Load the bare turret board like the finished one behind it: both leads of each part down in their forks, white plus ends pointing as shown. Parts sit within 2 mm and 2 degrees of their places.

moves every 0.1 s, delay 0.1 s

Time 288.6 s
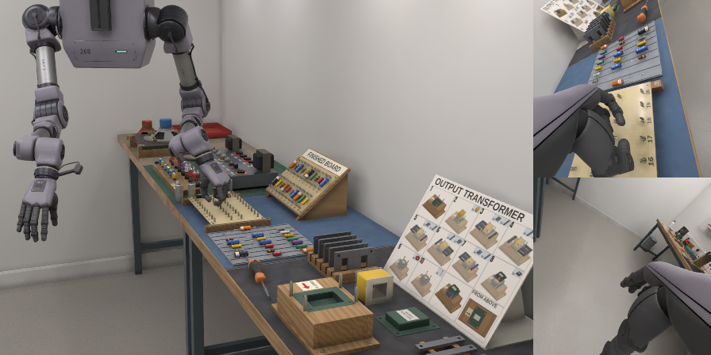C515 R352653668499600500498500400096t515488623i526605624m505606625r484606622l460602603e326593770 L458664758493599509420489560009t515471609i522436609m505457574r489460566l473462559e434597852

L517499451497491496500
L516500452497491497500
L516500451497492497500
L517500450497492496500
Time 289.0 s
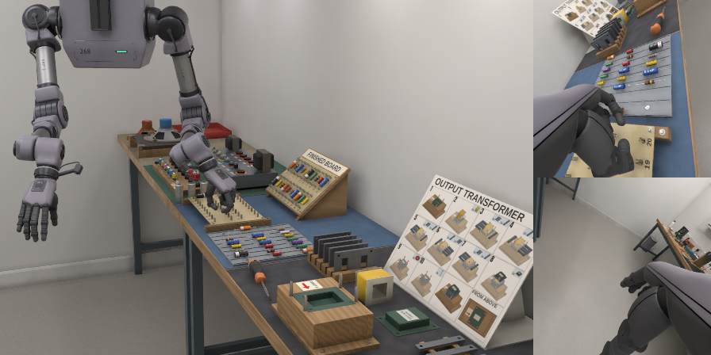C515 R352653668499600500498500400096t515488623i526605624m505606625r484606622l460602603e326593770 L465664738497600504413495549009t515471609i522436609m505457574r489460566l473462559e436604832

L516500451497492496500
L515500454497492497500
L514501459497493498500
L512503466497494498500
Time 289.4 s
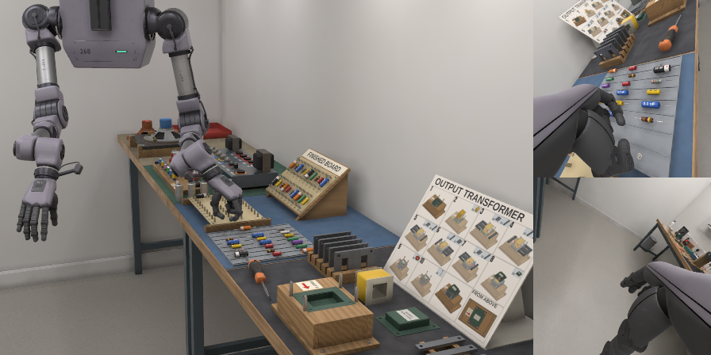C515 R352653668499600500498500400096t515488623i526605624m505606625r484606622l460602603e326593770 L472664718501600500408501539009t515471609i522436609m505457574r489460566l473462559e436606811

L509505475498495498500
L505506483498496498500
L503505490
hold
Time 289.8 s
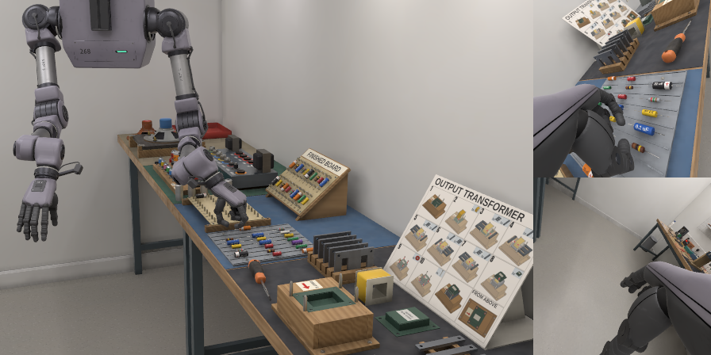C515 R352653668499600500498500400096t515488623i526605624m505606625r484606622l460602603e326593770 L476666708503600497406504533009t515471609i522436609m505457574r489460566l473462559e435605798

hold
L500500500
hold
L500501498t500503500i500497500
L501503496
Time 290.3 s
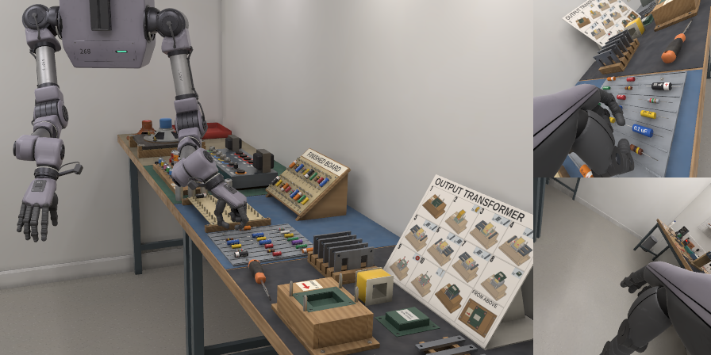C515 R352653668499600500498500400096t515488623i526605624m505606625r484606622l460602603e326593770 L476666708504600497406504533009t515471609i522436609m505457574r489460566l473462559e435605797

L502507492500501500500
L502510489
L502512489500502500500
L501513491
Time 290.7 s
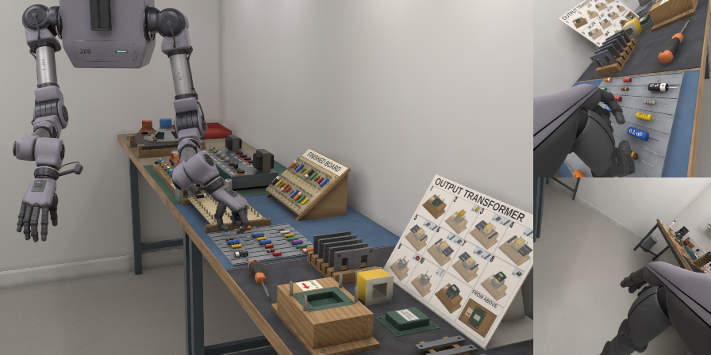C515 R352653668499600500498500400096t515488623i526605624m505606625r484606622l460602603e326593770 L477669705504600497406504534013t515474608i523433609m505457574r489460566l473462559e435604793

L501513495
L500512497
L500509499
L500507500
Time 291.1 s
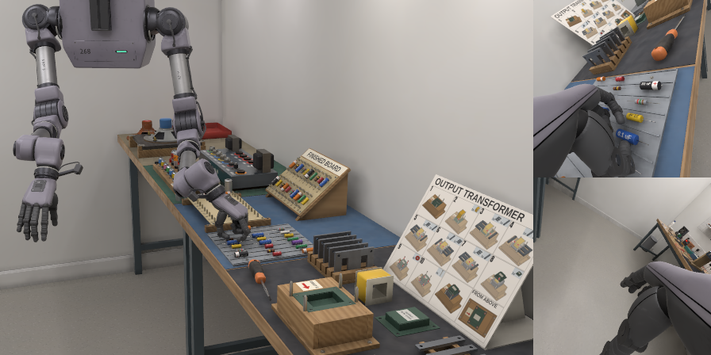C515 R352653668499600500498500400096t515488623i526605624m505606625r484606622l460602603e326593770 L477674702503600497406504535013t515474608i523433609m505457574r489460566l473462559e434603789

L500505500
hold
hold
hold
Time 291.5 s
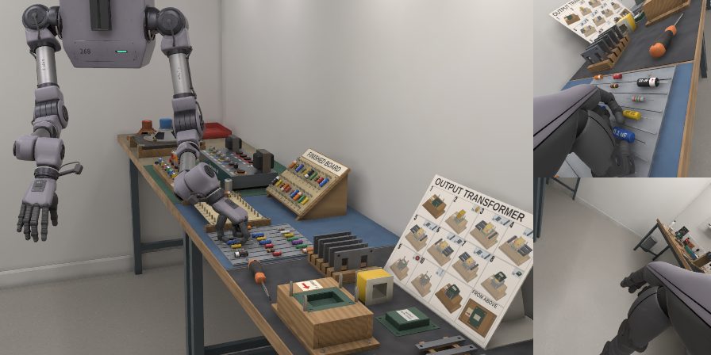C515 R352653668499600500498500400096t515488623i526605624m505606625r484606622l460602603e326593770 L477676702504600497406504535013t515474608i523433609m505457574r489460566l473462559e434603788

hold
Lt500498500i500501500
Lt500494500i499504500
Lt500495500
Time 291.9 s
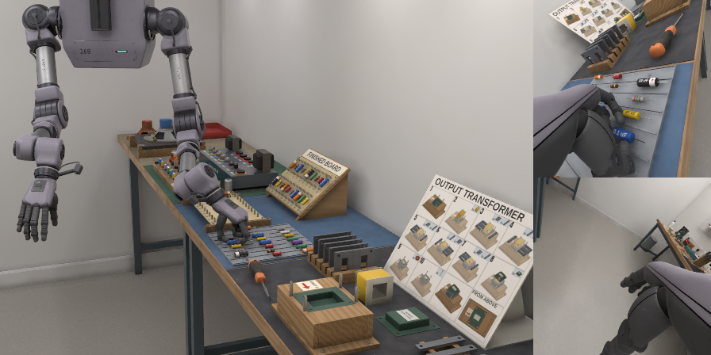C515 R352653668499600500498500400096t515488623i526605624m505606625r484606622l460602603e326593769 L477676702503600497406504535012t515473608i523434609m505457574r489460566l473462559e434603788

Li499505500
Li499505500
Lt500499500
Lt500498500i499505500
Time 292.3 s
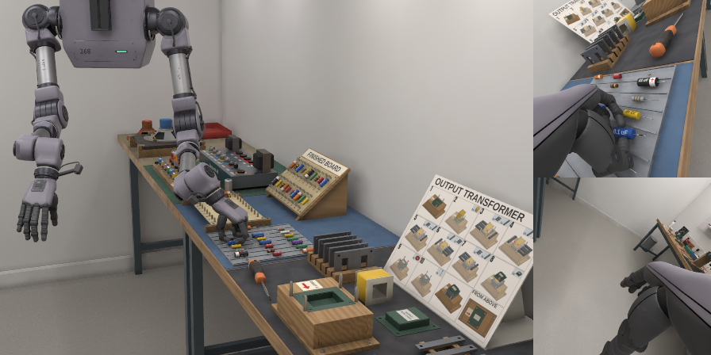C515 R352653668499600500498500400096t515488623i526605624m505606625r484606622l460602603e326593770 L477676702504600497406504535005t515468608i522440609m505457574r489460566l473462559e434603788

Lt500497500i499505500
Lt500500499i500501500
Lt501498498i500502498m500500499r500500499
Lt501495497i500504496m500500497r500500497l500500497
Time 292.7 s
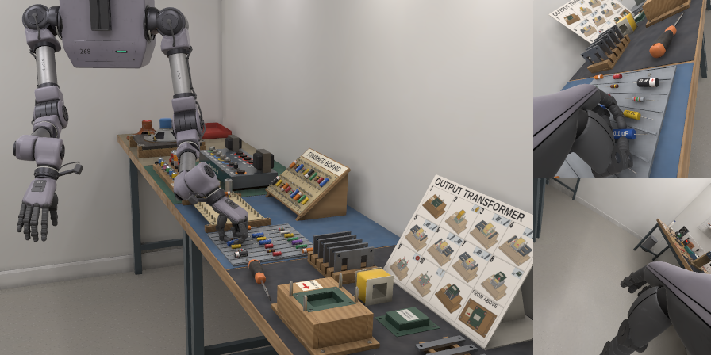C515 R352653668499600500498500400096t515488623i526605624m505606625r484606622l460602603e326593770 L477676702504600497406504535003t515468608i522443610m505457574r489460566l473462559e434603788

Lt501494498i500505497
Lt501494498i500506497m500500497r500500497
L501497500m500500497r500500497l500500498
L500493500m500500497l500500498
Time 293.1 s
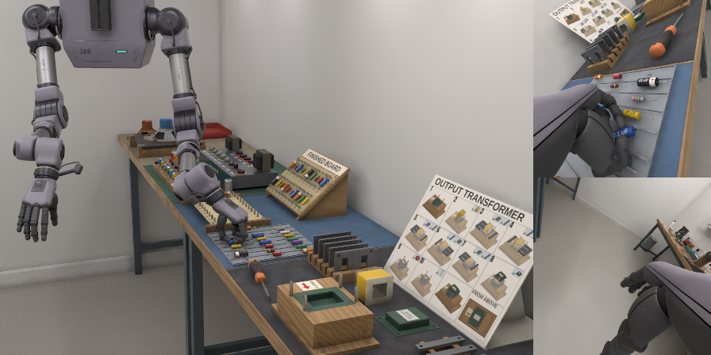C515 R352653668499600500498500400096t515488623i526605624m505606625r484606622l460602603e326593770 L477676702504600497406504535001t516466607i522443609m505457571r489460562l473462556e434603788

L500488500m500500497r500500497l500500498
L500484500t500494498m500500497l500499498
L500479503500501500500m500500497r500499497l500499498
L500477508501502501500
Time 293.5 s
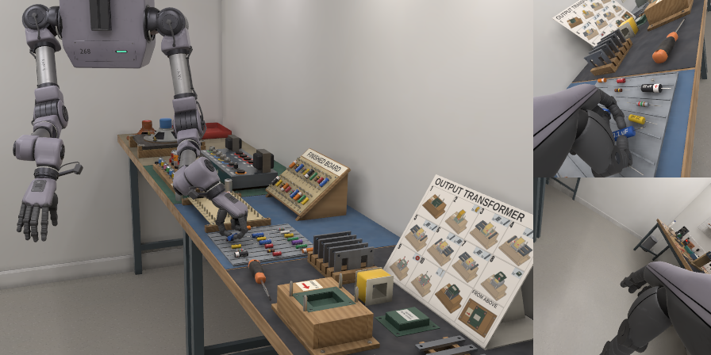C515 R352653668499600500498500400096t515488623i526605624m505606625r484606622l460602603e326593770 L477671702504600497406504535001t515466608i522444609m505457567r489459559l473461554e435603790

L499482519502503501500m500500497r500499498l500499498
L499489530503505501500
L498496540504507502500
L498499545504508503500m500499499r500499499l500499499
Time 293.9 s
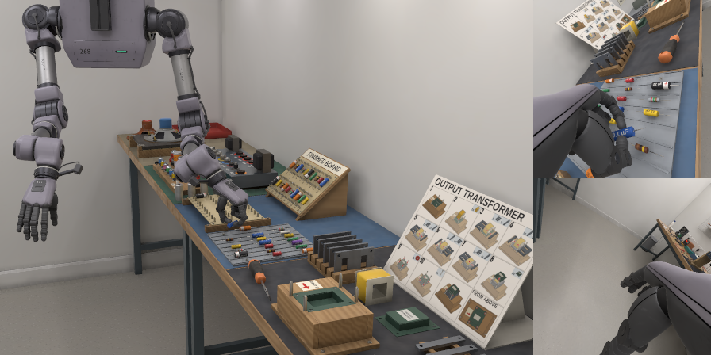C515 R352653668499600500498500400096t515488623i526605624m505606625r484606622l460602603e326593769 L477664709502600499408503539001t515466608i522443609m505457564r488458557l472460552e437605799

L498500548504509503500
L497500551504509503500
L497500555504510503500
L497501555504510504500
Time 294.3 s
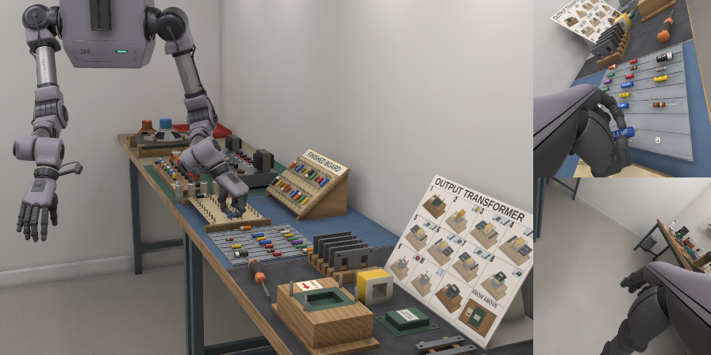C515 R352653668499600500498500400096t515488623i526605624m505606625r484606622l460602603e326593769 L475664729499600504414497550001t515466608i522443609m505456563r488457556l472460551e443604820

L497500554504509504500
L497500555505509504500
L497500554505510504500
L498501553504510504500
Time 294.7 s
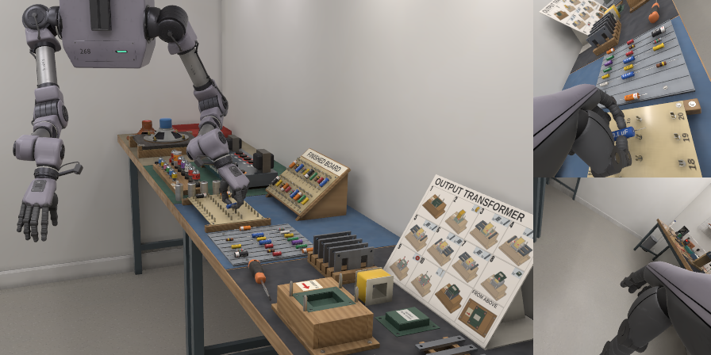C515 R352653668499600500498500400096t515488623i526605624m505606625r484606622l460602603e326593769 L473664755494599512423488562001t515466608i522443609m505456563r488457556l472460551e451596843

L498501554504509505500
L497500555504509505500
L497500549503509505500
L498501545503508504500
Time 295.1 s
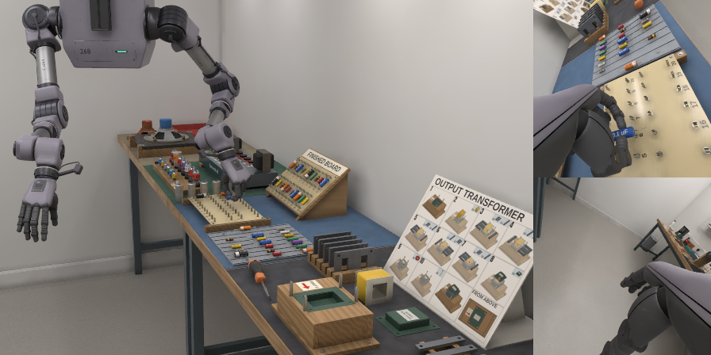C515 R352653668499600500498500400096t515488623i526605624m505606625r484606622l460602603e326593769 L472664777491598518433480572001t515466608i522443609m505456563r488457556l472459551e461580860

L498502538502506504500
L498503531502505503500
L499505522502504502500
L500506514501503502500
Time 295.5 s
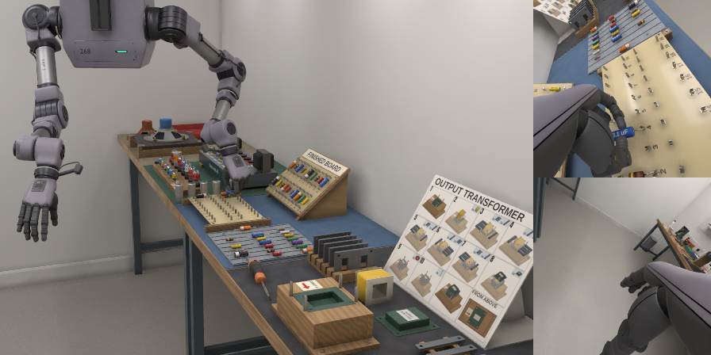C515 R352653668499600500498500400096t515488623i526605624m505606625r484606622l460602603e326593769 L470665792488597522441475577001t515466608i522443609m505456563r488457556l472459551e466567868

L500504506
L500501502500501500500
L500500500
hold
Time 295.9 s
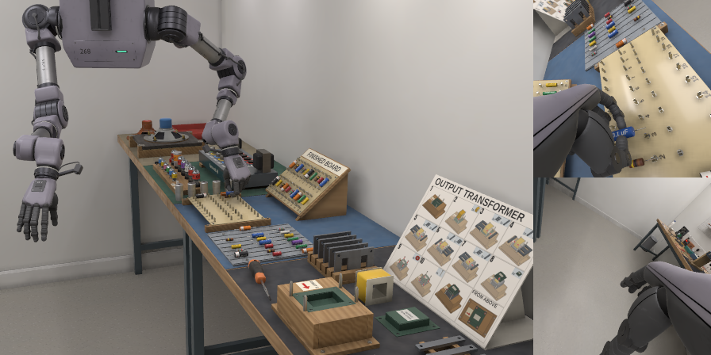C515 R352653668499600500498500400096t515488623i526605624m505606625r484606622l460602603e326593770 L470666795487597522443474578001t515466608i522443609m505456563r488457556l472459551e467565870

hold
L499502502499499501500
L498504504497497502500
L498505506496496502500t502495499m500499500
L498506505496497502500
